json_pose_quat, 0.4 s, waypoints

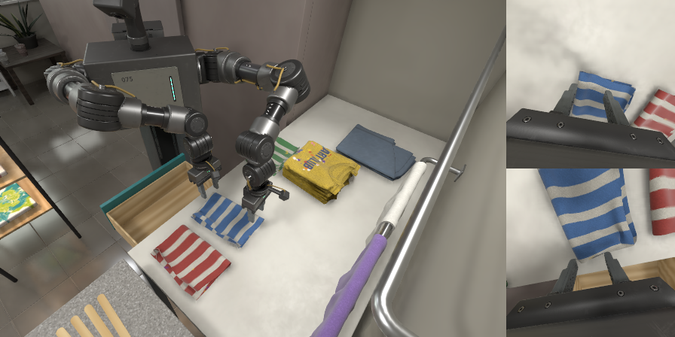R 432 131 886, 11 8 -99, 52 -85 -1, 50. L 579 259 891, 1 1 -100, 62 -79 0, 49. Base. Camera 1065 51 1649, -65 25 -72, 32 95 4
{"right": {"position": [0.432, 0.131, 0.886], "rotation": [0.022, -0.960, -0.270, -0.065], "gripper": 0.050}, "left": {"position": [0.579, 0.259, 0.891], "rotation": [0.001, -0.945, -0.327, -0.006], "gripper": 0.049}, "base": [0.000, 0.000, 0.000]}

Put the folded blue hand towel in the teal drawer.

{"right": {"position": [0.440, 0.155, 0.884], "rotation": [0.028, -0.942, -0.326, -0.075]}, "left": {"position": [0.567, 0.257, 0.882], "rotation": [-0.001, -0.945, -0.328, -0.001]}}
